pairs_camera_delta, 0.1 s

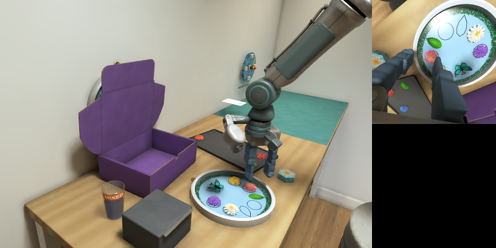R 192 148 760, -4 93 37, -99 2 -15, 45. Base. Camera 1292, 5 -93 -37

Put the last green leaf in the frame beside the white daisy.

position x=+17 y=-20 z=+55 rotation rx=+0.0 ry=-16.7 rz=-3.5 grip=-14
